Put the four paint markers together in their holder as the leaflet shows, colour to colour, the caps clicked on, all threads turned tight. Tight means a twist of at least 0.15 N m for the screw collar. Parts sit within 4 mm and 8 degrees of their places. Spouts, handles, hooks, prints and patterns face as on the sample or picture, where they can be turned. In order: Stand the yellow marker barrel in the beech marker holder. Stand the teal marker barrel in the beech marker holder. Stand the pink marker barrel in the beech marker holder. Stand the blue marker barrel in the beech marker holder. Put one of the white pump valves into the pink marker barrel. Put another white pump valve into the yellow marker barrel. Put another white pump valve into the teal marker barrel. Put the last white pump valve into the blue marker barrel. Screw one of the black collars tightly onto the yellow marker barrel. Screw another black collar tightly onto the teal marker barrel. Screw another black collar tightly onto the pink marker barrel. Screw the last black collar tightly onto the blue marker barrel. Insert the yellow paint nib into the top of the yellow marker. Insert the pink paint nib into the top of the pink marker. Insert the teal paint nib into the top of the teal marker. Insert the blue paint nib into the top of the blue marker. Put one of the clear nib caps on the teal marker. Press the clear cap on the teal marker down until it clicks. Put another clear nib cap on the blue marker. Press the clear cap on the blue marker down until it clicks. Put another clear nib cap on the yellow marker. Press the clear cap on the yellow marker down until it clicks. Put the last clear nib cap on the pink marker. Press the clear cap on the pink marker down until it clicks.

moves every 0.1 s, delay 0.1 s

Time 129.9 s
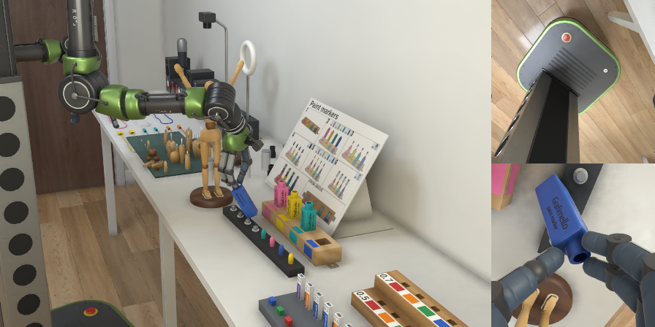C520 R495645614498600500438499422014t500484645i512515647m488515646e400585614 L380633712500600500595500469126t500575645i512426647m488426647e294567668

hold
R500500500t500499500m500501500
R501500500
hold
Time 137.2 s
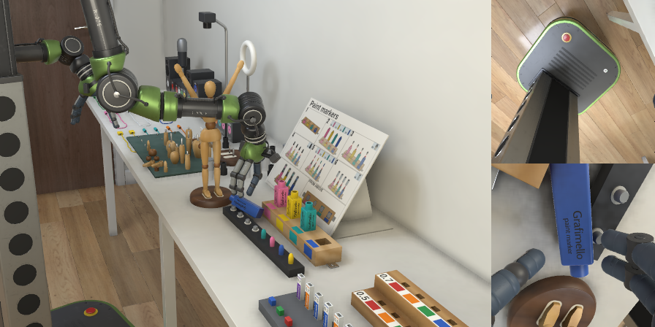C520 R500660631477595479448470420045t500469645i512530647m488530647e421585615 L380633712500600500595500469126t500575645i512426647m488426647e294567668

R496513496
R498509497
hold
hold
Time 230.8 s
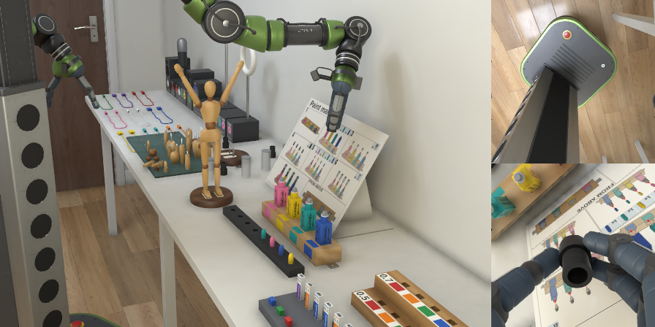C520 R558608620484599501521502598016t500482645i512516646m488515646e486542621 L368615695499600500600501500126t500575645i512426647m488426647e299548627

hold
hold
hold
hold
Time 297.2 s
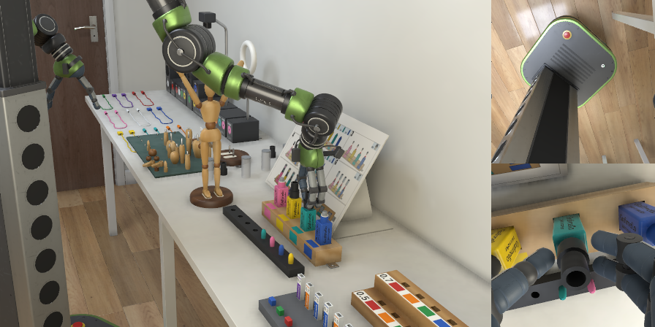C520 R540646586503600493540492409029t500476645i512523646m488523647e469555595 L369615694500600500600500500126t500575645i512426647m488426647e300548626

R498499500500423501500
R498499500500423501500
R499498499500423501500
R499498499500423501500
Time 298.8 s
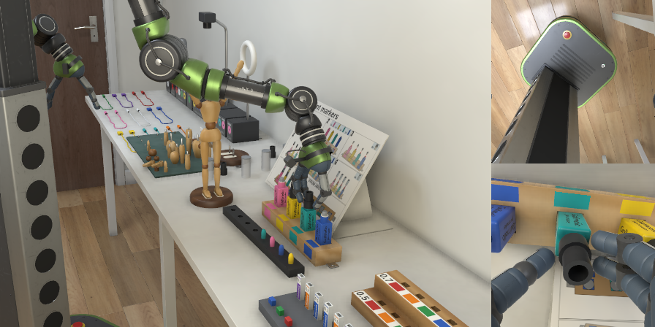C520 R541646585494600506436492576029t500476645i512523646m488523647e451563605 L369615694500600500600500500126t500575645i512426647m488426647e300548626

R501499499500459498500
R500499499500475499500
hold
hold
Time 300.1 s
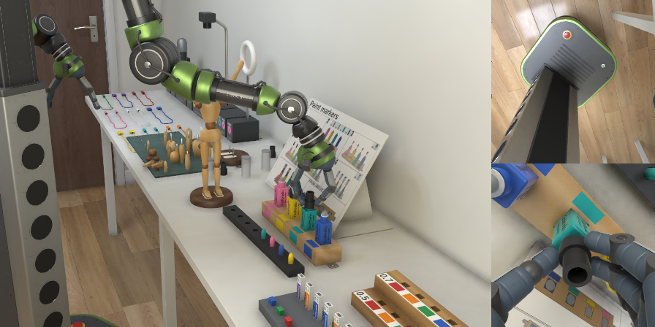C520 R541646585493600503406493534019t500481645i512517647m488517647e447564604 L369615694500600500600500500126t500575645i512426647m488426647e300548626

R499500499500554500500t500512495i500492497m500490496
R499499499499565500500t500514494i500490496m500489496
R499499499499571499500t500513495
R499498499499576499500
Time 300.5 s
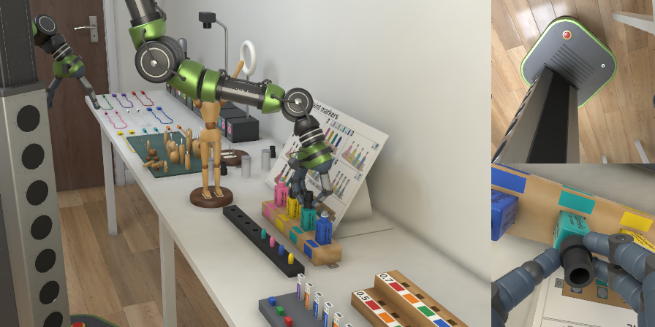C520 R540646585494600506436491576016t500483644i512516646m488516646e450563605 L369615694500600500600500500126t500575645i512426647m488426647e300548626

R499498499499577499500i500490497
R498498499499578500500
R498499500499577501500
R498499501500577501500
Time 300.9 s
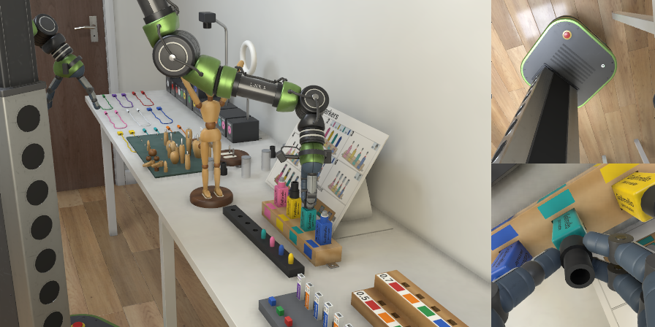C520 R540646585502600508514492599016t500483644i512516646m488516646e461560605 L369615694500600500600500500126t500575645i512426647m488426647e300548626

R498499501500577501500
R498499501500578501500
R498499501500578501500
R498499502501578501500
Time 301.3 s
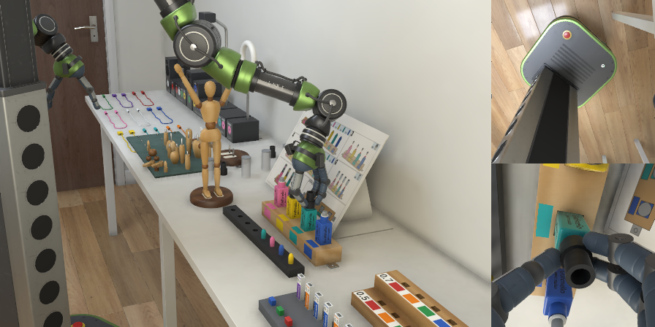C520 R540646585507600503589493544016t500483644i512516646m488516646e476551601 L369615694500600500600500500126t500575645i512426647m488426647e300548626

R498499502501578500500
R499499502501578500500
R500499502501578500500
R500499502501578499500
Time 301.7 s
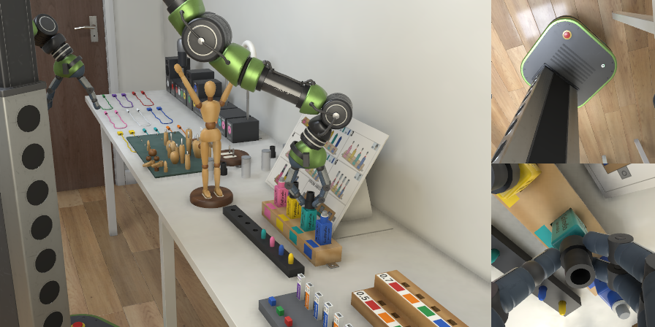C520 R540646586507600497595493471016t500483644i512516646m488516646e478550597 L369615694500600500600500500126t500575645i512426647m488426647e300548626

R500499502501577499500
R500499501501577499500
R500499501501577500500
R500499501501578500500
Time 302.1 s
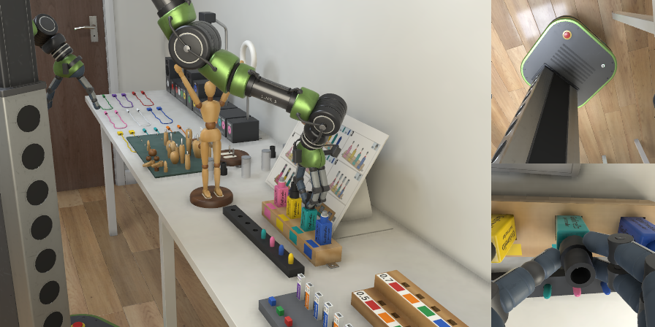C520 R541646586502600492530492405016t500483644i512516646m488516646e467556595 L369615694500600500600500500126t500575645i512426647m488426647e300548626

R500499500501578499500
R499499500501577499500
R499499500500577499500
R499499500500575499500
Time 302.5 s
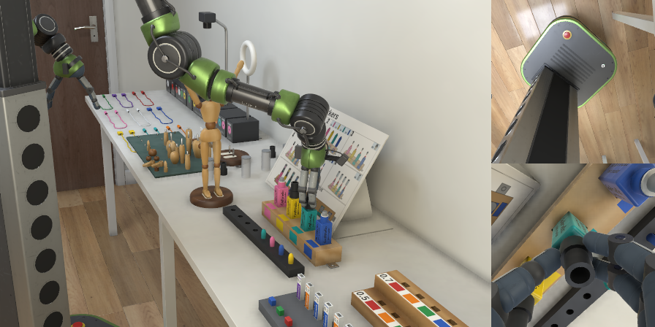C520 R541646586496600493456492410016t500483644i512516646m488516646e457560598 L369615694499600500600501500126t500575645i512426647m488426647e300548626

R500499500500572499500
R501499500500565498500
R501499500500555498500
R501498500500541498500t500511496i500489495
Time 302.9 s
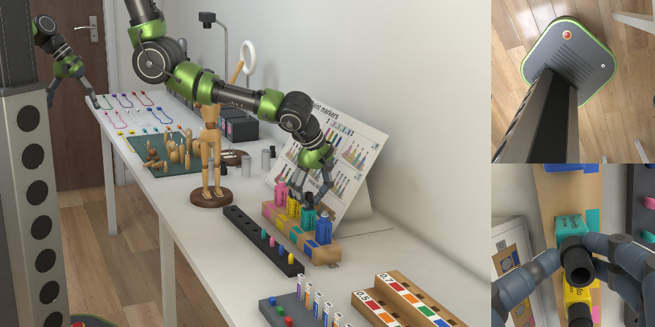C520 R540646585492600498405491470016t500483644i512516646m488516646e448564602 L369615694500600500600500500126t500575645i512426647m488426647e300548626

R501498501500525498500
hold
hold
R499499500
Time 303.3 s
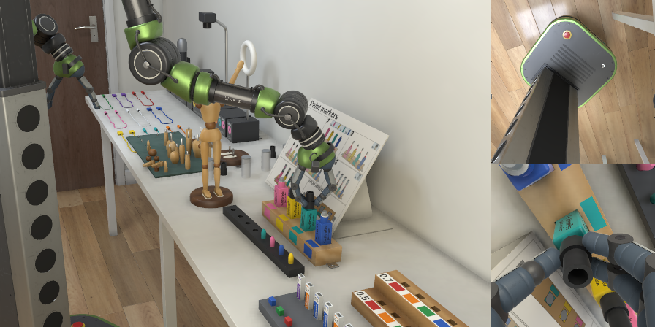C520 R541646585493600501400493506016t500483644i512516645m488516646e446564603 L369615694500600500600500500126t500575645i512426647m488426647e300548626

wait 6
Rt500507498i500495498m500494498
R499499500t500501500i500499500m500499500
Rt500499500i500501500m500501500
R498499500500498500500t500498500i500502500m500503500
R499499501500488500500t500497500i500503500m500503500
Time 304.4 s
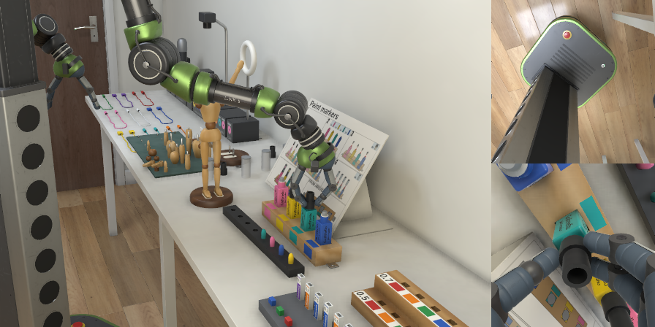C520 R541646585494600500400494506019t500481645i512517646m488517646e446564603 L369615694500600500600500500126t500575645i512426647m488426647e300548626

R498499501500475501500
R499499501500459501500m500502500
R499499501500446500500i500501500m500502500
R499499501500435500500t500499500i500502500m500503500
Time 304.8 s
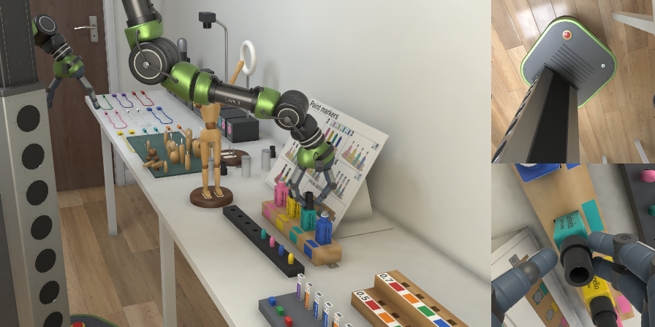C520 R541646586492600499401492485024t500479645i512520646m488520646e447564602 L369615694500600500600500500126t500575645i512426647m488426647e300548626

R499499501501428499500t500498500
R500499501501425499500i500502500
R499499501501423499500
R499498501501423500500
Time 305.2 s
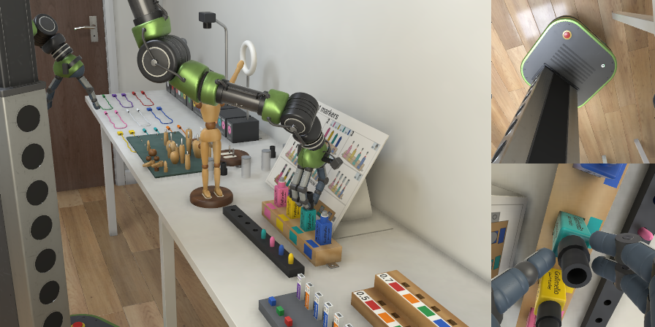C520 R540646586495600494438492422028t500477645i512521646m488522646e454562599 L369615694500600500600500500126t500575645i512426647m488426647e300548626

R498498501501422500500
R498498501501423501500
R497499501501423501500
R498498500501423501500
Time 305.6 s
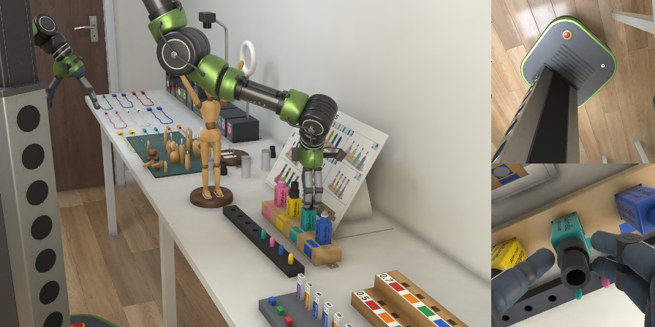C520 R540646586502600492520492402029t500476645i512522646m488522646e466556595 L369615694500600500600500500126t500575645i512426647m488426647e300548626

R497498500501423501500
R498498500500423501500
R498498499500423501500
R499498499500423501500
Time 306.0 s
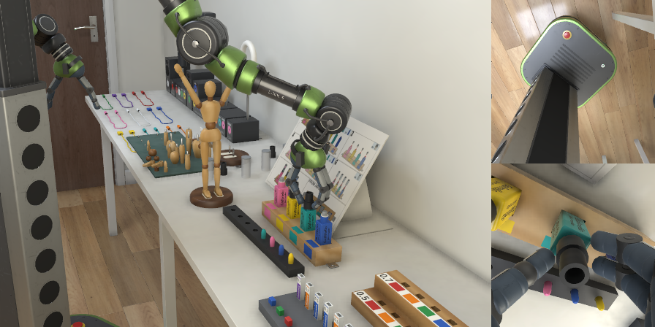C520 R540646585507600497587492451029t500476645i512522646m488522646e476550596 L369615694500600500600500500126t500575645i512426647m488426647e300548626

R499499499500423501500
R499499499500422500500
R498499499499422500500
R498499499499422500500
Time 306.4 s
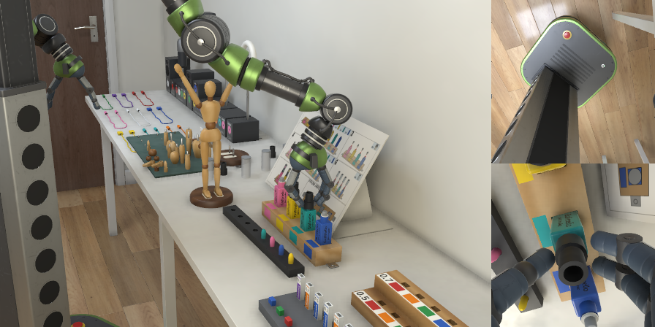C520 R540646585507600503594492534029t500476645i512522646m488522646e476551600 L369615694500600500600500500126t500575645i512426647m488426647e300548626

R499498499499423500500
R499499499499423500500
R500499499499423500500
R500499500499423500500
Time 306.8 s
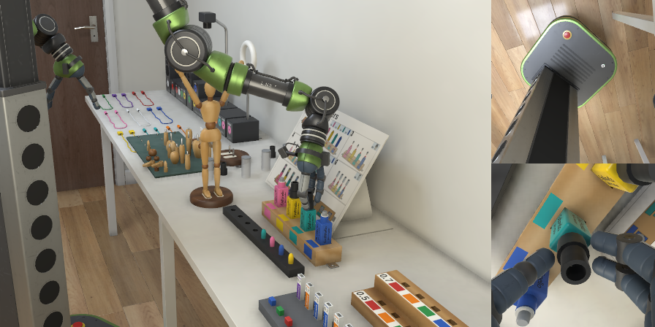C520 R540646585503600508535492593029t500476645i512522646m488523646e465558604 L369615694500600500600500500126t500575645i512426647m488426647e300548626

R500499500499423500500
R499499500499425499500
R499499500499428499500
R500498500500435498500
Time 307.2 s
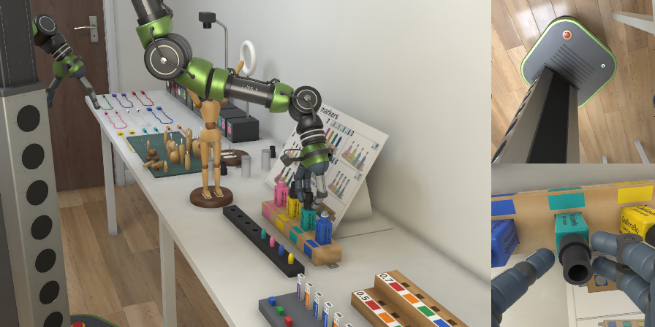C520 R541646585495600507452492588029t500476645i512522646m488522646e453562605 L369615694500600500600500500126t500575645i512426647m488426647e300548626

R501498500500445498500
R501499499500459498500
R500499499499476499500
hold
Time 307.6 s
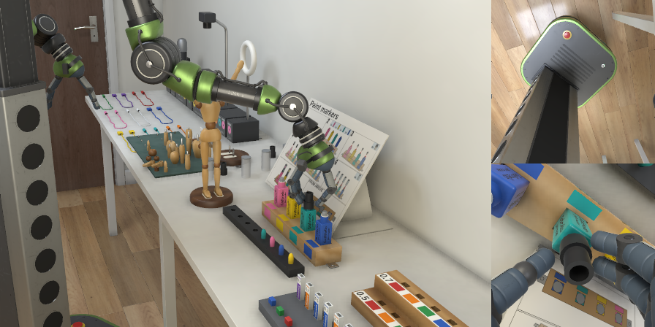C520 R541646585493600503409493540029t500476645i512522646m488522646e447564604 L369615694500600500600500500126t500575645i512426647m488426647e300548626

R499499500500496500500
hold
hold
hold
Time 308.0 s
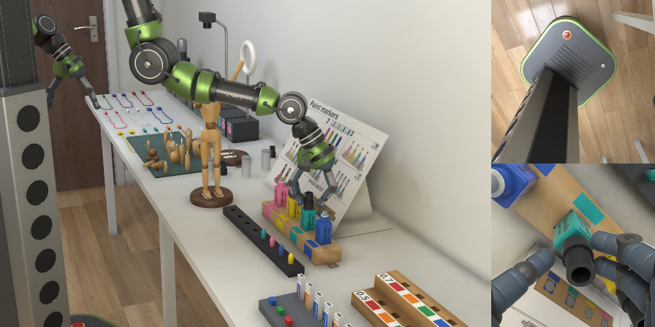C520 R541646585493600502405493531029t500476645i512522646m488522646e446564604 L369615694500600500600500500126t500575645i512426647m488426647e300548626

Rt500502500i500498500m500497500
Rt500504500i500497500m500495500
Ri500497501
Rt500504501i500497501m500495500
Rt500503500i500496500m500495500
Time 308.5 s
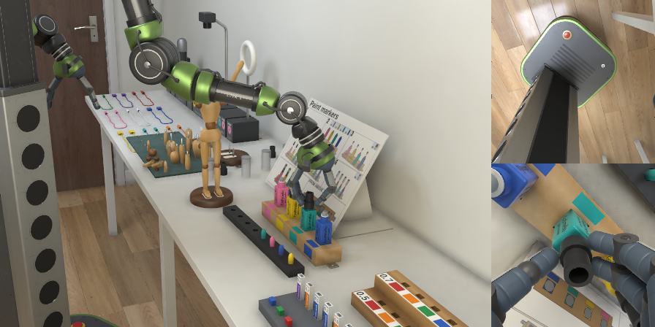C520 R541646585493600502405493531022t500480645i512520647m488518646e446564604 L369615694500600500600500500126t500575645i512426647m488426647e300548626

R499499500500502500500t500504500i500495500
R499499500500512500500t500507497i500495498m500495498
R499500500500525500500t500513494i500491496m500490495
R499500500500542500500t500515493i500489495m500488494
R499499499500555500500i500490496m500488495
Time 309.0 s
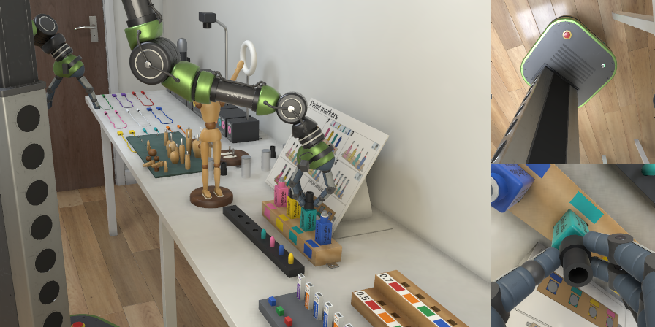C520 R541646585493600503409492541016t500483644i512516646m488516646e447564604 L369615694500600500600500500126t500575645i512426647m488426647e300548626

R499499499499565500500t500515494i500488496m500486495
R499499499499571500500t500516494i500487496m500485495
R499498499499575499500t500518492i500485494m500483493
R499498499499577499500t500520491i500483493m500481493
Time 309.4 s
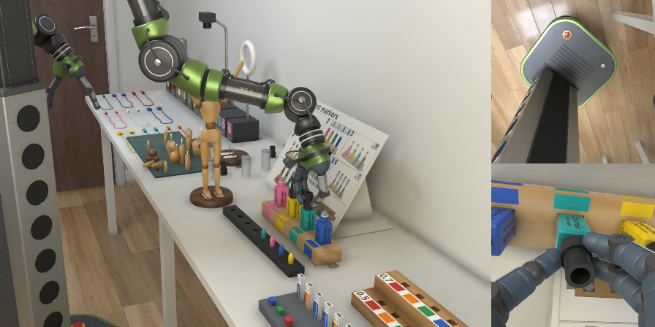C520 R540647585496600507453492588015t500484644i512516646m488516646e453563605 L369615694500600500600500500126t500575645i512426647m488426647e300548626

R498499499499578500500t500522489i500482492m500480491
R498499500499578501500t500522490m500480492
R498499501500577501500i500483493m500481492
R498498501500577501500t500521490
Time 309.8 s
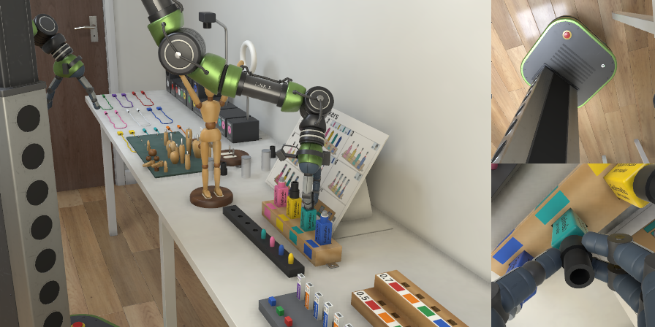C520 R540647585503600507535492593014t500484644i512515646m488516646e464558604 L369615694500600500600500500126t500575645i512426647m488426647e300548626

R498498501500577501500
R498499501500578501500
R498499502501578501500
R498499502501578500500
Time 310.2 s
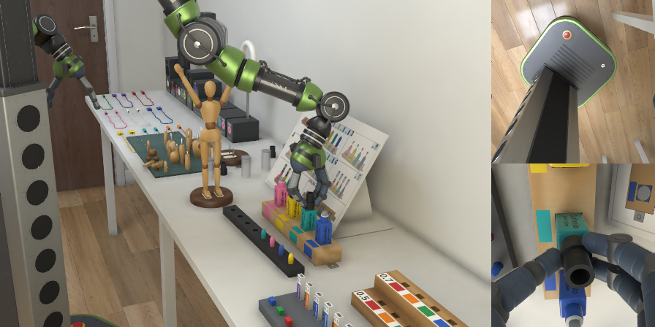C520 R540647585507600502594493535014t500484644i512515646m488516646e476551601 L369615694500600500600500500126t500575645i512426647m488426647e300548626

R499499502501578500500
R500499502501578500500
R500499502501578499500
R500499502501578499500
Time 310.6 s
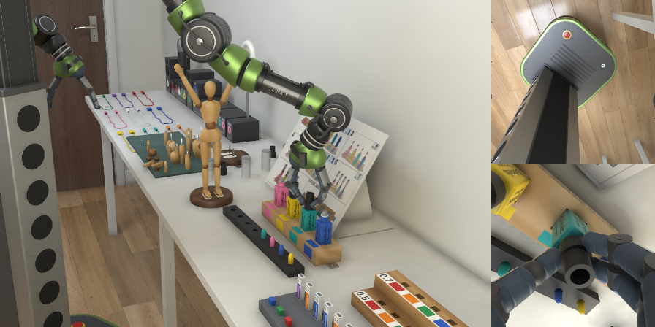C520 R540647585506600495587493452014t500484644i512515646m488516646e477550596 L369615694500600500600500500126t500575645i512426647m488426647e300548626

R500499502501578499500
R501499501501578499500
R501499501501578498500
R501499500501578498500
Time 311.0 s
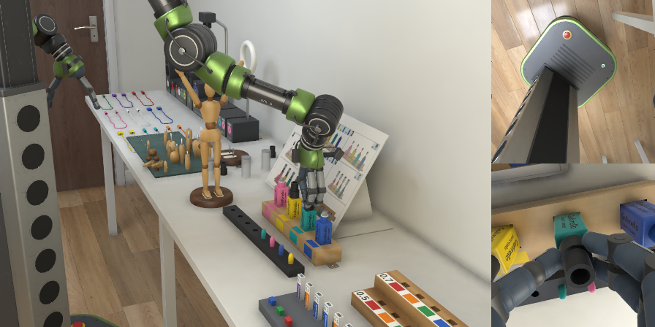C520 R540647586500600492520492402014t500484644i512515646m488516646e467556595 L369615694500600500600500500126t500575645i512426647m488426647e300548626

R501499500501578498500
R501499500501578499500
R500499500500575499500t500520491
R500499500500572499500t500519492i500484494
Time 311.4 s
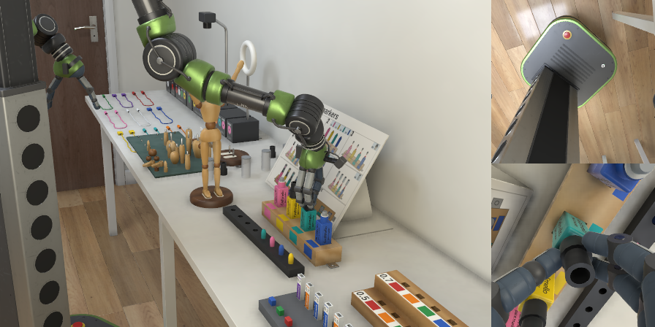C520 R541647586494600494439492422014t500484644i512515646m488516646e455561599 L369615694500600500600500500126t500575645i512426647m488426647e300548626

R500499499500566498500t500520491i500483493
R500499499500556498500
R500498500500542498500i500486494m500480491
R500498501500525499500i500490496m500479491
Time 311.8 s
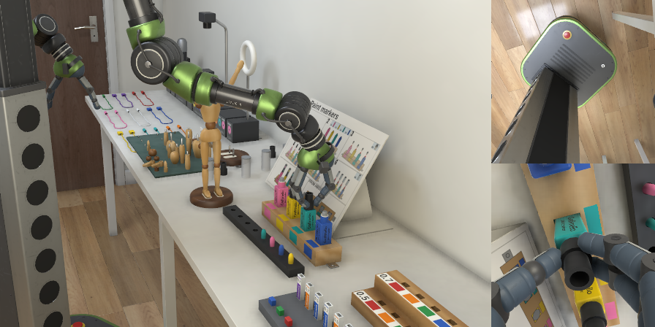C520 R541647585492600499402492484013t500484644i512512645m488517646e447564602 L369615694500600500600500500126t500575645i512426647m488426647e300548626

hold
Rt500518492i500496498m500477490
Rt500517493i500497499
R499499501t500516493
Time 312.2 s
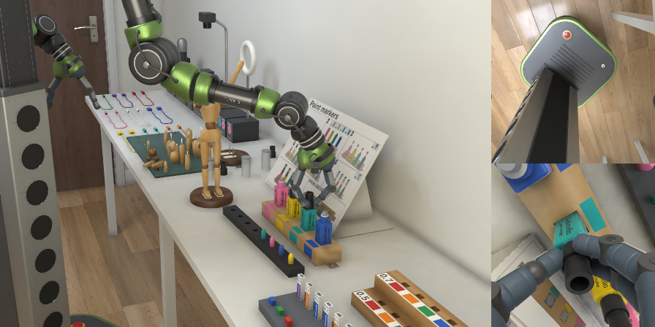C520 R541647585493600501400493506012t500485644i512508644m488518647e446564603 L369615694500600500600500500126t500575645i512426647m488426647e300548626

Rt500513495i500498499m500482493
Rt500505498i500499499m500493498
Rt500499500i500500499m500501500
Rt500498500i500502500m500502500
Rt500497500i500503500m500502500
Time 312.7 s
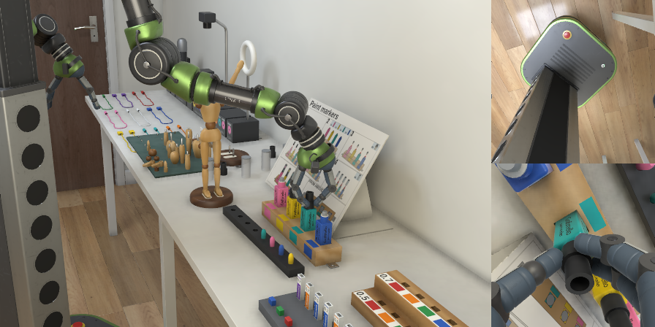C520 R541647585493600501400493506014t500484644i512510644m488520647e447564603 L369615694500600500600500500126t500575645i512426647m488426647e300548626

Rt500496500i500504500m500503500
Rt500491501i500515502m500507500
Ri500518502m500505500
Ri500515502
